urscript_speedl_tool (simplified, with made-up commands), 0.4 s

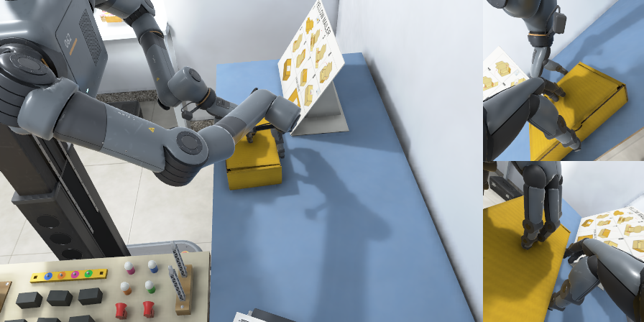R 50 868 895, 7 100 0, -1 0 100, 84, tips 17 -4 123, 28 97 125, 6 97 125, -17 97 121. L -92 838 894, 3 100 -1, -100 3 3, 88, tips 16 5 124, 28 -99 125, 6 -99 125, -17 -99 121. Base. Camera 932, -6 72 69, 100 8 0

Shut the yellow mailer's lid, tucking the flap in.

right: speedl(in_tool([-0.027, -0.068, -0.144, 0.00, 0.00, 0.00]), a=5)
right: rq_move(111)
right: set_thumb([0.001, 0.041, 0.001])
right: set_index([-0.003, -0.040, 0.000])
right: set_middle([0.000, -0.039, 0.000])
right: set_ring([0.002, -0.045, 0.000])
left: speedl(in_tool([0.025, 0.096, -0.047, 0.12, 0.00, -0.02]), a=5)
left: rq_move(20)
left: set_thumb([0.000, 0.000, 0.000])
left: set_index([0.000, 0.000, 0.000])
left: set_middle([0.000, 0.006, 0.000])
left: set_ring([0.000, 0.000, 0.000])
set_base([0.000, 0.000, 0.000])
